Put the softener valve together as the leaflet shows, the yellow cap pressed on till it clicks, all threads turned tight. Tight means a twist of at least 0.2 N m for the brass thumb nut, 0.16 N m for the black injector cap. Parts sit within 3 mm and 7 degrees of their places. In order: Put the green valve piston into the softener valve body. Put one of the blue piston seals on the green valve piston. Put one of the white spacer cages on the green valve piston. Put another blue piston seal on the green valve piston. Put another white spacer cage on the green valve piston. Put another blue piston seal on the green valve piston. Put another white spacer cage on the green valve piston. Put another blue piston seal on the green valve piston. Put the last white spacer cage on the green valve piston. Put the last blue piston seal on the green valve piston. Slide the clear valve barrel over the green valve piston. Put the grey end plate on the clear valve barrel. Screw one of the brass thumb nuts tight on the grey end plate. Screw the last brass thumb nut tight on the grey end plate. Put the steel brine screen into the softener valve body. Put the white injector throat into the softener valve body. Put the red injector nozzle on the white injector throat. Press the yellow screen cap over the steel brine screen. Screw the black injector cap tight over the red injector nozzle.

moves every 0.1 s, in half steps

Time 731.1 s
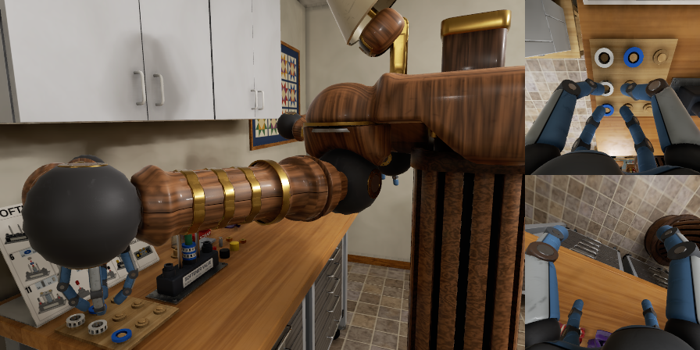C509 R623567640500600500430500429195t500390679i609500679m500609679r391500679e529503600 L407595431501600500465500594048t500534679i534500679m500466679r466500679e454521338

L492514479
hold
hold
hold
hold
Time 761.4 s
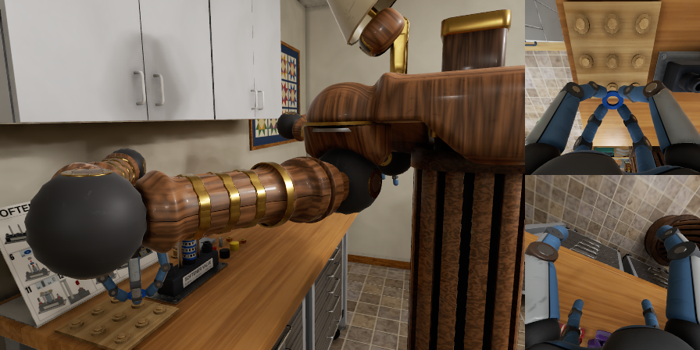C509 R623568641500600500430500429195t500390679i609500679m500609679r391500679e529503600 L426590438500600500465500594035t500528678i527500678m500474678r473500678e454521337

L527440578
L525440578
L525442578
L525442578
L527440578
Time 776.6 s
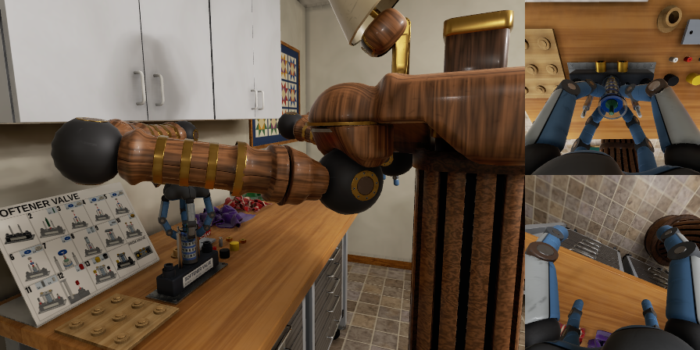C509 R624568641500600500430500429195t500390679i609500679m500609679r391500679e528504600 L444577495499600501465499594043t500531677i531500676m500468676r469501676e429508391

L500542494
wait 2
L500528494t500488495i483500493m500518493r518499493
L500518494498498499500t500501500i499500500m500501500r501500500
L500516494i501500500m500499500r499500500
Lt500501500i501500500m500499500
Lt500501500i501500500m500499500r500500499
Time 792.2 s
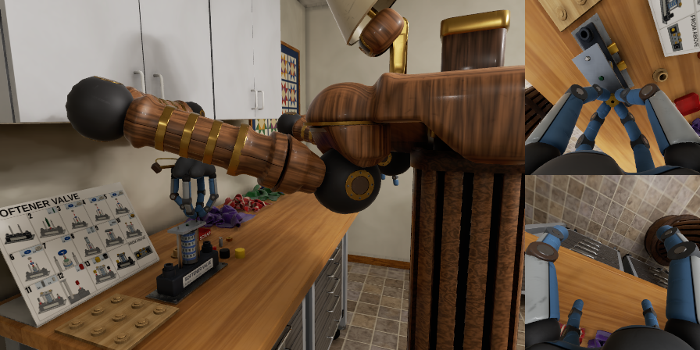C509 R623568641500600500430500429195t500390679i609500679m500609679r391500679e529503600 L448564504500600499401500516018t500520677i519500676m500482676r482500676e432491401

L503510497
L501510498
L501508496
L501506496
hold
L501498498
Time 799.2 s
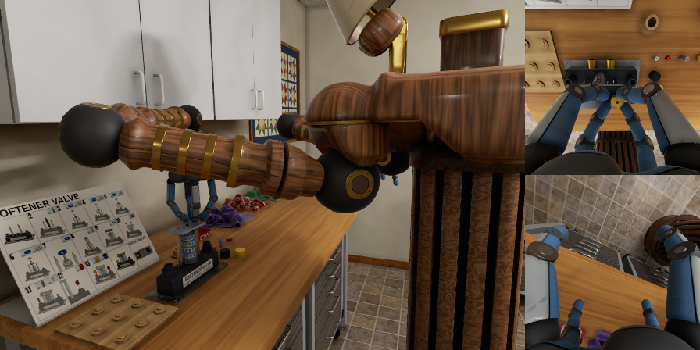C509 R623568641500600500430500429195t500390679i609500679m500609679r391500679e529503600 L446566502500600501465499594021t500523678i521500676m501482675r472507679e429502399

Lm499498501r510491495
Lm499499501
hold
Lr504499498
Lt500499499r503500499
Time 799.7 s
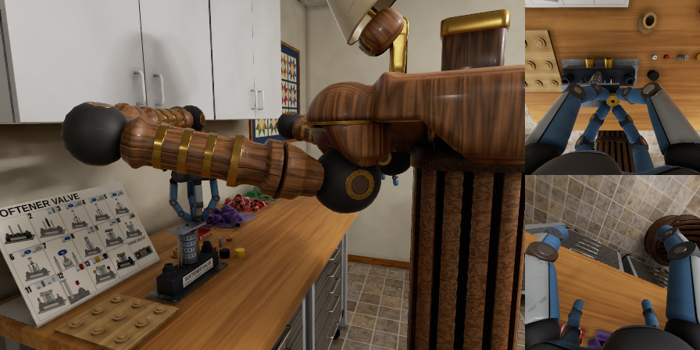C509 R623568641500600500430500429195t500390679i609500679m500609679r391500679e529503600 L448567504500600500465500594023t500522677i521500676m499479677r481494675e429501401

L508498485
L523498464t500498499r502501500
L534500473r499505501
L536502508t500490496r496506502
L519502536t500486494
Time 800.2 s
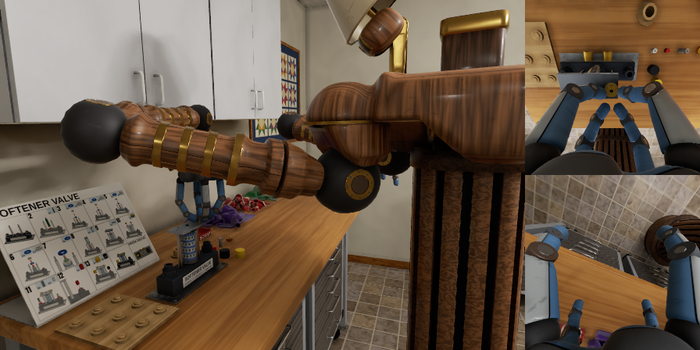C509 R623568641500600500430500429195t500390679i609500679m500609679r391500679e529503600 L453566503499600500465499594024t500523677i526494678m499479677r481499676e429500400

L492500550t500490495
L465502544t500499500i494506499e494516537
L447502526t500503502i493515499e495520512
L448504498t500504502i490518497
L455504467i494510498m505510496
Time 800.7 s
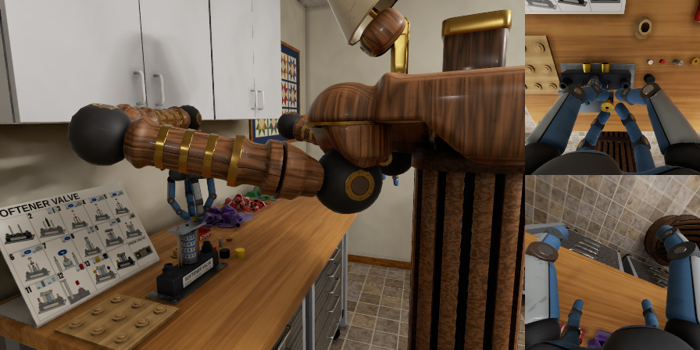C509 R624568641500600500430500429195t500390679i609500679m500609679r391500679e529503600 L444566507501600499465501594037t500521676i520500676m487465682r480500676e429502406

L476502447i500503500m512517494
L505500440i502499501m510519492
L535502450m506508496
L556504469m502500500r509481498
L557504496m500496502r512476497
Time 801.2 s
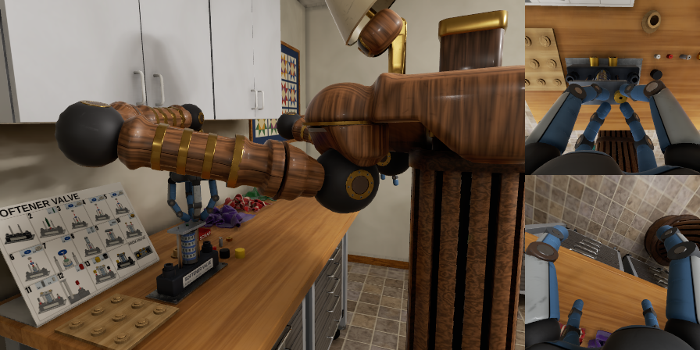C509 R623568641500600500430500429195t500390679i609500679m500609679r391500679e529503600 L448566500499600502464498593029t500532680i521500676m501483675r473507679e430501395

L551506525t500489496
L527502544t500482493r501500499
L492498552t500487494r498503501
L465500543t500497498i494505497r497504501
L445502524t500502501i492514498r498502501
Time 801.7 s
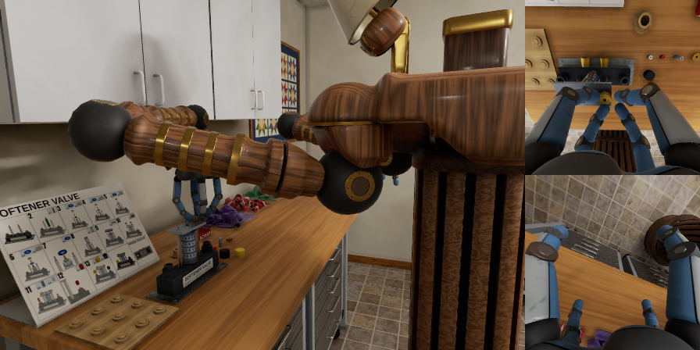C509 R623567640500600500430500428195t500390679i609500679m500609679r391500679e528503600 L449566508500600499464501593025t500518674i528488678m495474678r480500676e429500406

L448502498t500504502i489517496
L455504465i494509498m509510497
L474506445i500503500m517514496e501516448
L504506441i502500501m517518494
L533506451i502498501m504507497r506495498
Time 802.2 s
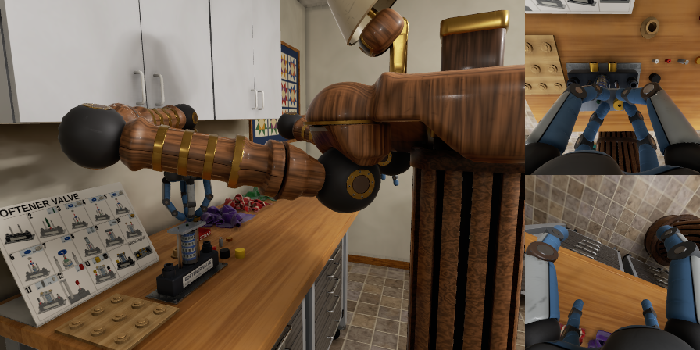C509 R623568641500600499430500429195t500390679i609500679m500609679r391500679e529503600 L444566501500600502465499594020t500521676i521501676m502482675r474519676e429503397

L556506469m499499500r507486498
L557506496r508479499
L549512525m498497501r505484499
L527516544t500491497r500496501
L492510552r498501501
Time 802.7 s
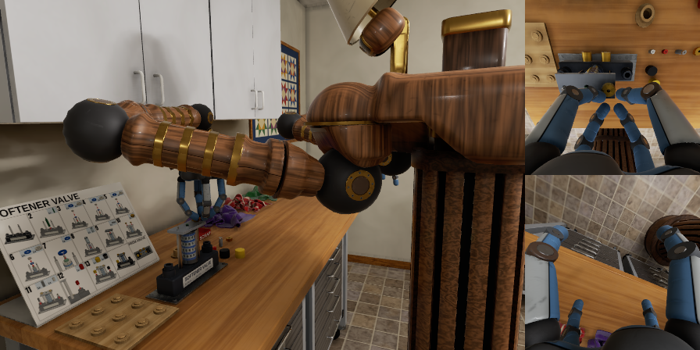C509 R623568640500600500430500428195t500390679i609500679m500609679r391500679e529503600 L453566505499600500464499593022t500521676i523488676m500480676r481498676e429500402

L465506543t500499500i499509501
L446506524t500501500i499519501
L444506500i500527503
L454510470t500501500m505508498
L477510448i500501500m510513497
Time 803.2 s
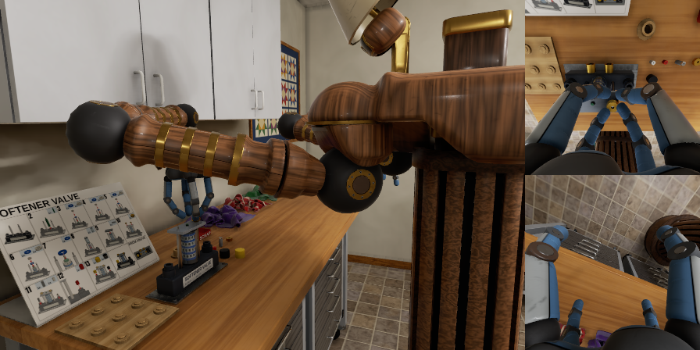C509 R624568641500600500430500429195t500390679i609500679m500609679r391500679e529503600 L443565505501600500465501594029t500521676i521504676m494473679r475505678e429501403

L506510442i500497500m510514496
L535508450i500496500m504505498r505495499
L556506469m502500500r505486500
L559504495m500498501r504477502
L550510523m499498501r504481500
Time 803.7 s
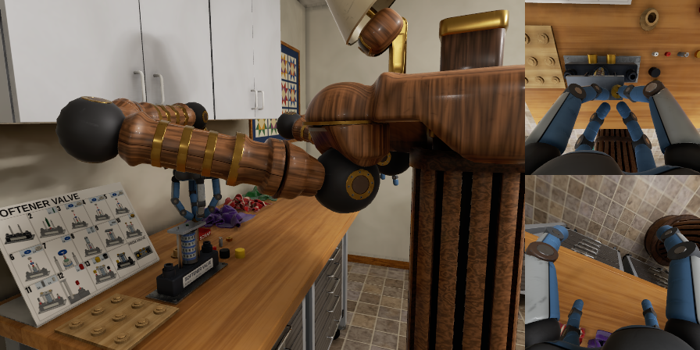C509 R623568641500600500430500429195t500390679i609500679m500609679r391500679e529503600 L451565501499600502464497593027t500527678i521500676m500481676r480502676e430500396

L527514544t500492498r500494500
L492510552t500494498r499500500e492516565
L465506545t500499500i499505500r498502500
L445504524t500501500i499515501
L443504498i501523504
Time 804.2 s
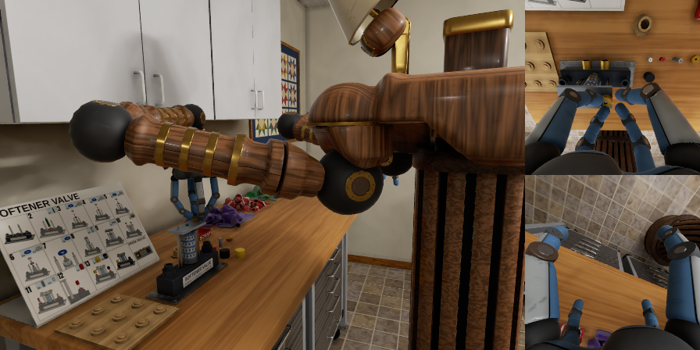C509 R623567640500600500430500428195t500390679i609500679m500609679r391500679e528503600 L448565508500600499464501593028t500521676i522484675m493472679r479500676e429501407

L454508470i500518501m505507497
L475508449m512513496
L504508443i500501500m512515495
L526508461i500498500m506507497r506495498
L532510501m502500500r507484499
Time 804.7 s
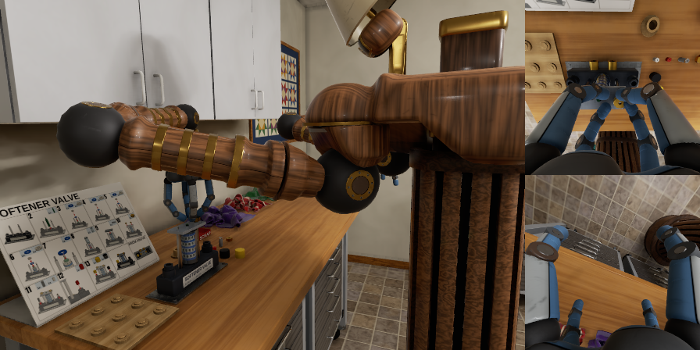C509 R623568641500600500430500429195t500390679i609500679m500609679r391500679e529503600 L445566502500600502465499594019t500521676i522500676m500482675r476517675e429502396

L525510520i500499500m500497501r507478500
L512508513r505481500
Lt500506503i500500503m500494503r494494503
L501502498500500500500i494500503r494501502
Lt500500501i499500500m500501500r502503500
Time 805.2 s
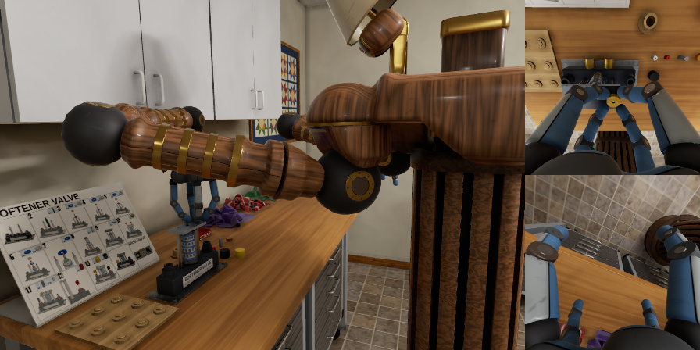C509 R623568641500600500430500429195t500390679i609500679m500609679r391500679e529503600 L448567504500600500465500594031t500527679i519500679m500476678r474499678e429501401

Lt500490496i490500493m500513494r515502494
Lt500483491i482500486m500523487r525501487
L501498498t500484491i479500485m500522486r524501485
Lt500490494i483500489m499517490r519501489
Lt500489494i482500489m499518490r520501488
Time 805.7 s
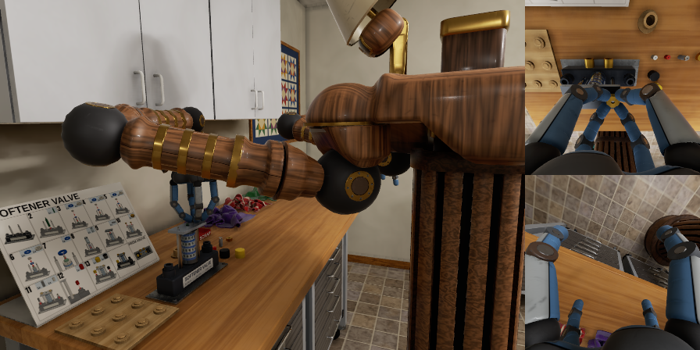C509 R623568641500600500430500429195t500390679i609500679m500609679r391500679e529503600 L448568504500600500465500594018t500520676i518500676m501482675r481499676e429502401

Lt500488493i481500488m499519489r521501487
Li480500487m499520488r522501487
hold
L499496498500516500500
L499496498500546500500
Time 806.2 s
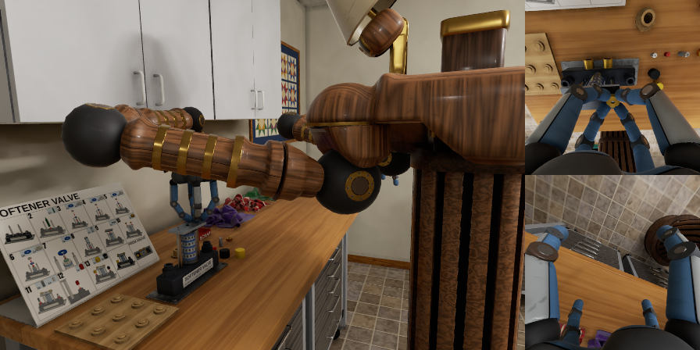C509 R623568641500600500430500429195t500390679i609500679m500609679r391500679e529503600 L448568504500600500474500597018t500520676i518500676m501482676r481499676e429502401

L501496498500566500500
L501496498500574500500
L501496498500574500500i480498488r522502487
L501496498501574502500
L501496498501574502500
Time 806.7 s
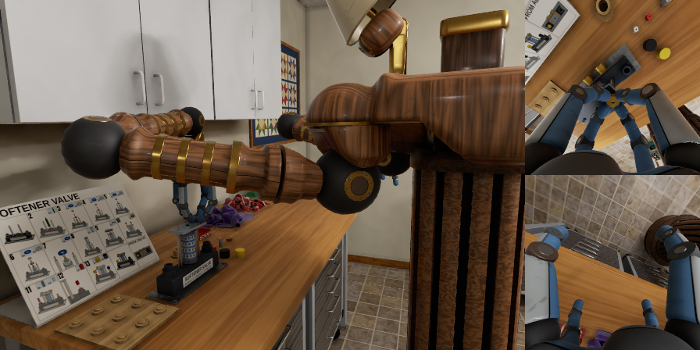C509 R623568641500600500430500429195t500390679i609500679m500609679r391500679e529503600 L448568504500600500542500591018t500520676i519500676m501482676r481499676e428507402

L501496498500572500500
L501496498500572500500e495530510
L501496498500574500500
L501496498500558500500
L503496497500526500500
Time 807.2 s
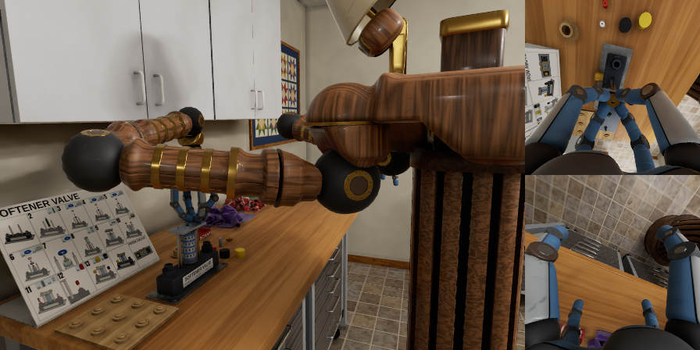C509 R623568641500600500430500429195t500390679i609500679m500609679r391500679e529503600 L448568504500600500585500553018t500520676i518499676m500482676r481500677e427513403

L503496497
hold
hold
L503496497500534500500
L503496497500568500500e502480501
L503496497502578499500e503478497
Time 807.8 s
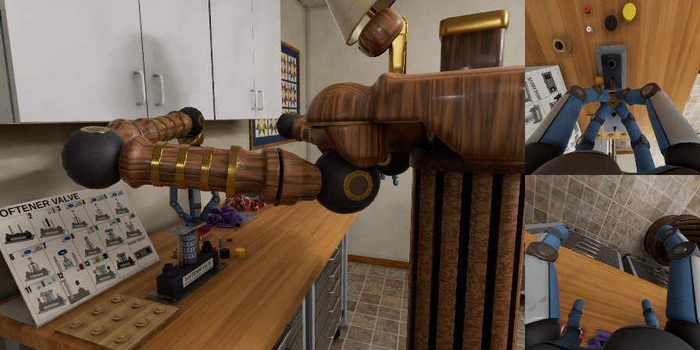C509 R623568641500600500430500429195t500390679i609500679m500609679r391500679e529503600 L448568504500600500598500522019t500520676i518497676m499482676r481501677e427512403

L503496497502578499500i481502488r523500486
L503496495500578500500
L503496497500574500500i480508487m504520487r522496486
L503496497500546500500i480510488m506520488r520492487
L503496497500516500500i480512488m508519488r520490487
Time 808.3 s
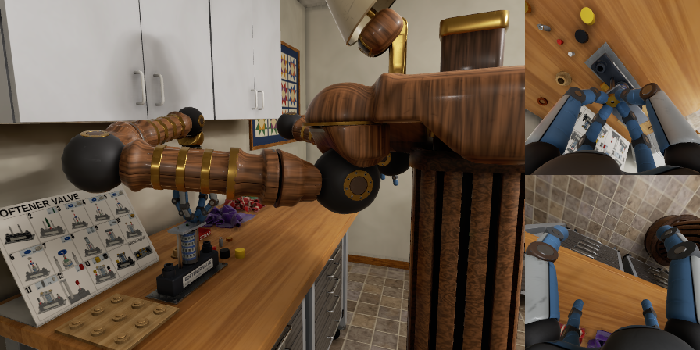C509 R623568641500600500430500429195t500390679i609500679m500609679r391500679e529503600 L448568504500600500594500466017t500520676i518493676m496483675r483505676e427514403

hold
Li480513488m509519488r520489487
L501498498i480514487m509519488
hold
hold
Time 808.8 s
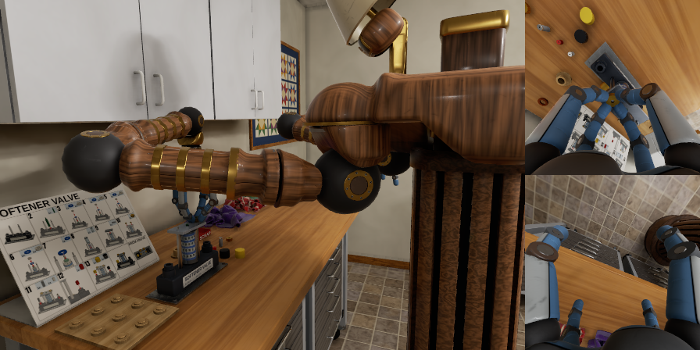C509 R623568641500600500430500429195t500390679i609500679m500609679r391500679e529503600 L447568504500600500594500466017t500520676i520496676m500483675r483499676e427514403

hold
Lt500489494i480509488m504516490r516497490
Lt500495498i492504496m501507497r507499497
Lt500500499i500499500m499500500r500501500
Lt500501500i501500500m499499500r499501500
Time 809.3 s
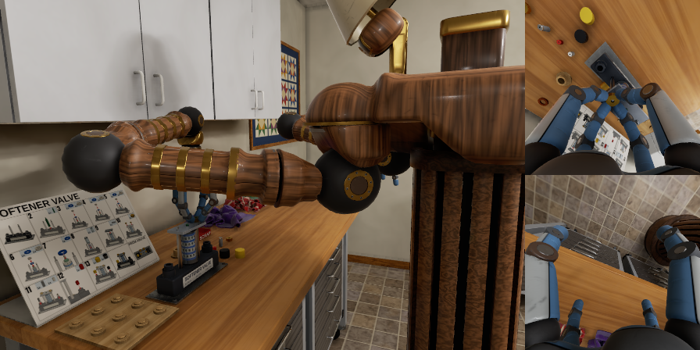C509 R623568641500600500430500429195t500390679i609500679m500609679r391500679e529503600 L447567504500600500594500465020t500522677i521496677m500482676r482498676e427513403

Lt500501500i501501500m500498500r498500500
Lt500502499i502501499m500498499r498500499
hold
Lt500501500i502500500
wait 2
L501496496
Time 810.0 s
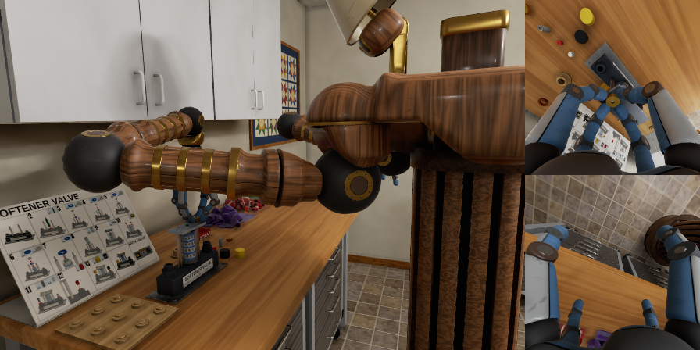C509 R623568641500600500430500429195t500390679i609500679m500609679r391500679e529503600 L448568504500600500594500465025t500524676i524497677m500479675r479498676e427514403

L503492495500494500500
L503492497500460500500
L501496498500424500500
L501498496500408500500
L501498496500406500500
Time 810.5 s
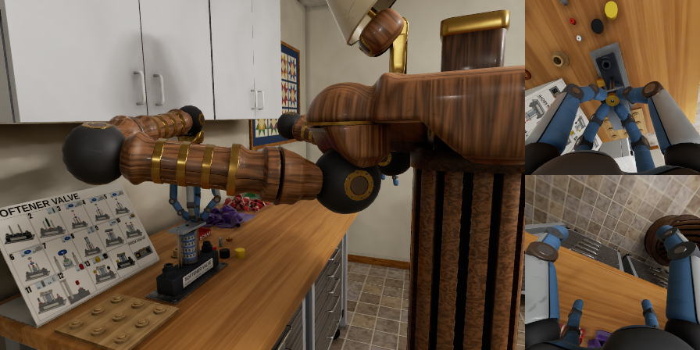C509 R623568641500600500430500429195t500390679i609500679m500609679r391500679e529503600 L448567504500600499600500503025t500524676i524496677m500479675r479498676e427509403

L501498498500406500500m500499500r499500500
L501498498500404500500t500502501i503502501m500496502r495501502
L501500496500404500500t500504502i504503502m500494503r494501503
L501498496502406499500
L501498496502406499500m500496501r497501501
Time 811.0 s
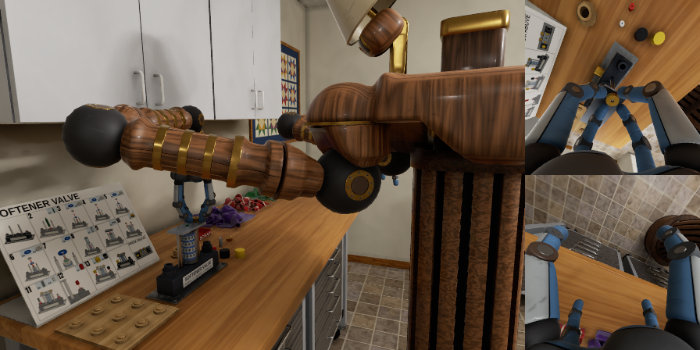C509 R623568641500600500430500429195t500390679i609500679m500609679r391500679e529503600 L448567504501600500551500586033t500527678i527499678m500474678r474499678e429502401

L501498496500406500500t500502501i502501501m500498501r498501501
L501498498500406500500m500498501
L501498498501406502500r499500500
L501498498501424502500t500499500i499500500m500501500e504482501
L501498498500462500500t500499500i499500500m500501500
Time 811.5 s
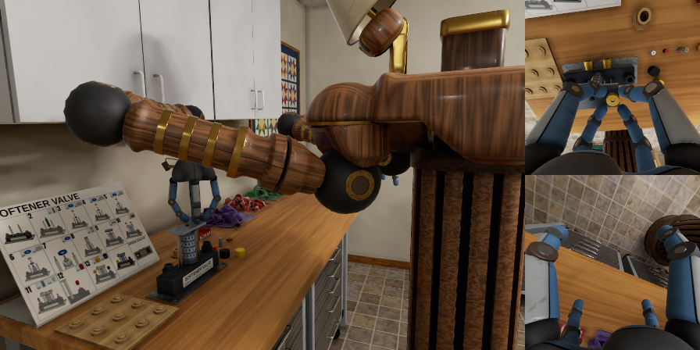C509 R623568641500600500430500429195t500390679i609500679m500609679r391500679e529503600 L448566504500600500470500595037t500528679i528500679m500472679r472500678e431493401

hold
hold
hold
hold
L501502496
L501504496t500497500i497500500m500503500r502500500
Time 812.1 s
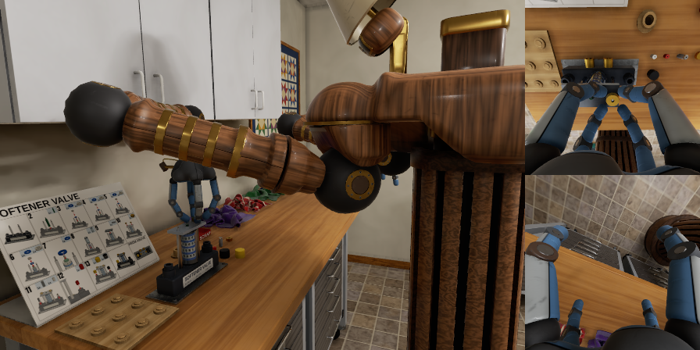C509 R623568641500600500430500429195t500390679i609500679m500609679r391500679e529503600 L448567504500600500466500594035t500528679i527500679m500472679r472500678e431493401

Lt500492500i491500500m500508500r507500500
L501500498502498499500t500488500i488500500m500512500r511500501
Lt500495500i494500500m500505500r511500500
Lt500500499m500506500r506500500
Lt500494497i493500496m500507496r506500496
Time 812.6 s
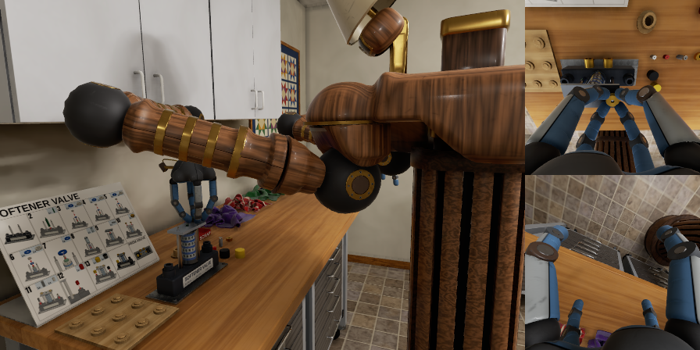C509 R623568641500600500430500429195t500390679i609500679m500609679r391500679e529503600 L448567504500600501465499594021t500521680i520500680m500480680r481500680e431494400

Lt500486493i482500490m500517490r515500490
Lt500480489i472500483m500526483r524500484
Lt500479488i471500482m500528482r527500483
hold
L501500496500500500500
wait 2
L501500496500530500500
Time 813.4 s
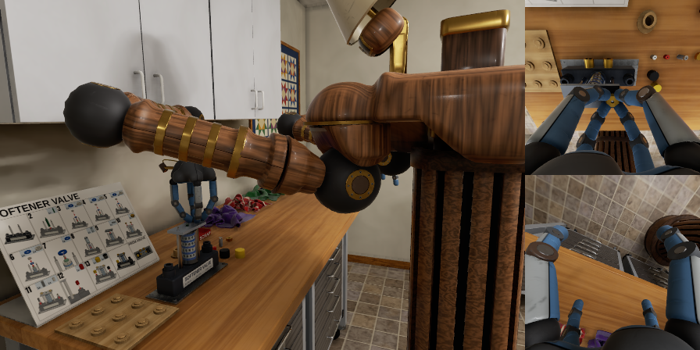C509 R623568641500600500430500429195t500390679i609500679m500609679r391500679e529503600 L448567504500600501465500594017t500518679i518500679m500482679r482500678e431494400

L501500496500562500500
L501500498500574500500
L501500498500574500500
L503500497500574500500i473504483m504527483r527498483
L503500495500574500500
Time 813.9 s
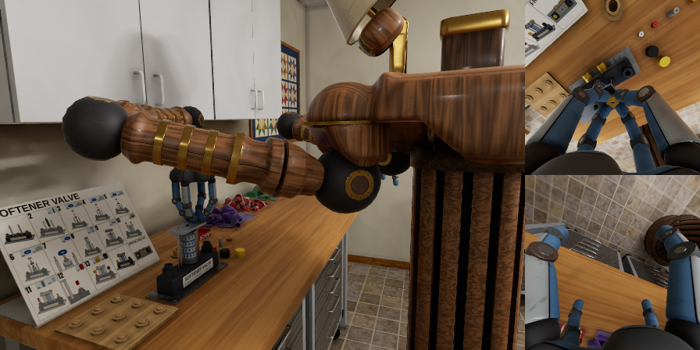C509 R623568641500600500430500429195t500390679i609500679m500609679r391500679e529503600 L448567504501600500528500596016t500518679i517497678m497482679r481502679e429500401

L503500495500574500500i474505483m506528482r527496483
L503500495500574500500
L503500495500576500500i474507483m508527482r527494483
L503500495500572500500
L503500495500544500500i474510483m510527482r527492483
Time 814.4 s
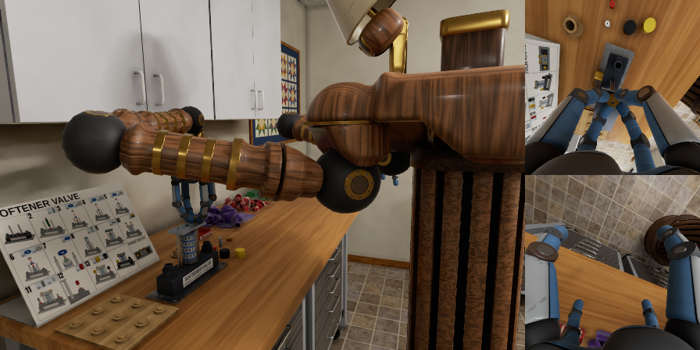C509 R623568641500600500430500429195t500390679i609500679m500609679r391500679e529503600 L448567504500600500582500557017t500519679i517495678m495482678r481504679e428505402

L501500496500516500500
L501500496i474513483m512527482r526490483
hold
Lt500484492i479506488m504521488r520496489
Lt500495498i493504497m503507497r507497497
Lt500501500i501500500m500499500r499500500
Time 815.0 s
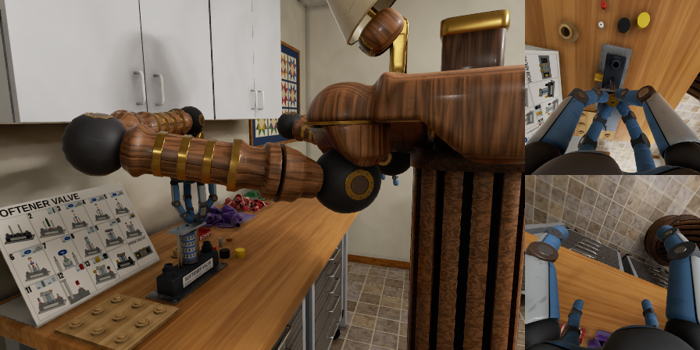C509 R623568641500600500430500429195t500390679i609500679m500609679r391500679e529503600 L448567504501600500586500552018t500519680i517494678m494482678r481505679e428506402

Lr499499500
L501502496500502500500t500501499i502501500m501498500r498499500
Lt500502499i502501500m501498500r498499500
Lt500505499i506502500m502494500r494498500
Lt500507499i510504500m504490500r490496500
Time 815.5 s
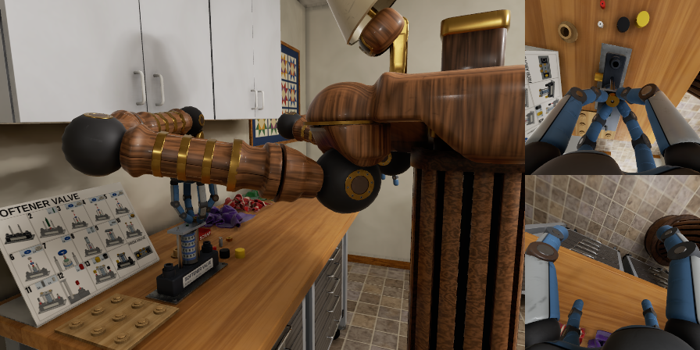C509 R623568641500600500430500429195t500390679i609500679m500609679r391500679e529503600 L448567504500600500586500551023t500523679i520494678m495480678r479505678e428506402

L501500498t500505500i511506501m505489501r490495501
Lt500502500i509506501m505491501r491495501
Li506504501m504494501
Li504503501
Li502502501m502498501
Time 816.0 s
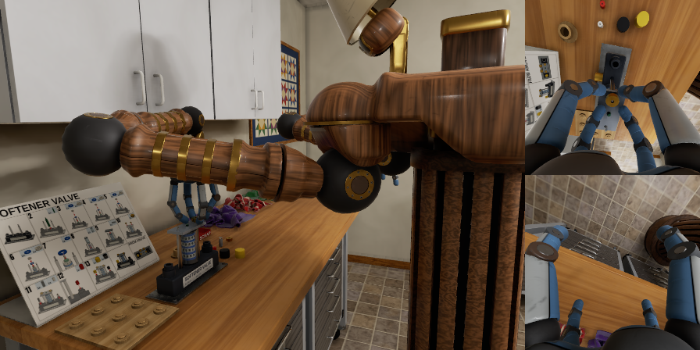C509 R623568641500600500430500429195t500390679i609500679m500609679r391500679e529503600 L448567504500600499586500551040t500528679i531502679m502469679r468498679e428506402

Li501501501m501500501r500499500
Li500500501r501500500
L501498498m500501501r503501500
L503480503500498500500i499499501m500501501r504502500
L505464511500494500500i498499500m499502500
L509468533500484500500i497498499m499503499
L513486552500474500500m499502499
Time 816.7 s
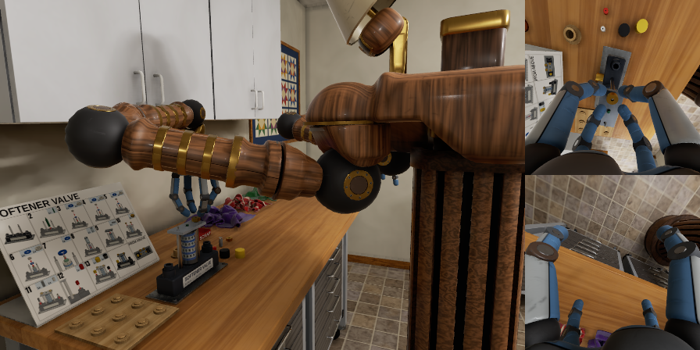C509 R623568641500600500430500429195t500390679i609500679m500609679r391500679e529503600 L449562508501600499583500556038t500528679i529501679m501471679r472500679e428502406

L515506566500466500500
L517518574502462499500i499500500m499501500
L520528575502462501500
L519532574502464501500
L519538574502464499500
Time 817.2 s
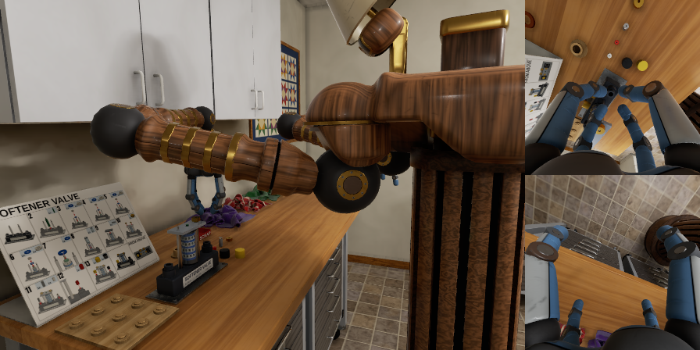C509 R623568641500600500430500429195t500390679i609500679m500609679r391500679e529503600 L453567528501600499559500580036t500528679i528500679m500472679r472500679e430501427

L517544574502462499500
L517548574502462501500
L519550574501462502500
L519550574502462501500e518532578
L519550574502464501500e520538575
